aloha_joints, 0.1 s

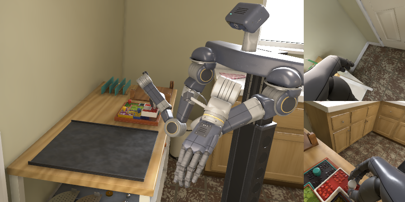R joints 15 24 53 109 -69 -111 111, 101 -537 98, -12 -48 -87, -93 35 -7, 14, tips 13 31 124, 25 59 126, 6 61 125, -9 41 57, -19 36 59. L joints -18 71 40 87 -41 -101 -22, 582 296 280, 0 0 -100, -96 -28 0, 96, tips 15 12 123, 21 -106 124, 4 -106 125, -13 -107 122, -28 -104 102. Torso joints 622. Base. Camera 1085 788 721, -55 -76 -34, -82 56 7
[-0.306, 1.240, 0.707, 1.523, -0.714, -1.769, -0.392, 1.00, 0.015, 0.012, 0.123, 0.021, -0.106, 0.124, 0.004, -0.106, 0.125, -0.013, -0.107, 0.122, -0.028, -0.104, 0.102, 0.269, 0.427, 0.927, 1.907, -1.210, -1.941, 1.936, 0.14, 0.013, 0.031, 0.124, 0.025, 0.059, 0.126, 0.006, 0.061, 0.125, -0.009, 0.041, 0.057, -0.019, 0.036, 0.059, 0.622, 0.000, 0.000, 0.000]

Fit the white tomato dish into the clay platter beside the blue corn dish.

[-0.305, 1.240, 0.707, 1.523, -0.713, -1.769, -0.393, 1.00, 0.015, 0.012, 0.123, 0.021, -0.106, 0.124, 0.004, -0.106, 0.125, -0.013, -0.107, 0.122, -0.028, -0.104, 0.102, 0.234, 0.448, 0.982, 1.883, -1.231, -1.918, 1.952, 0.00, 0.016, 0.050, 0.117, 0.022, 0.047, 0.121, 0.005, 0.052, 0.121, -0.010, 0.041, 0.057, -0.019, 0.036, 0.059, 0.622, 0.000, 0.000, 0.000]
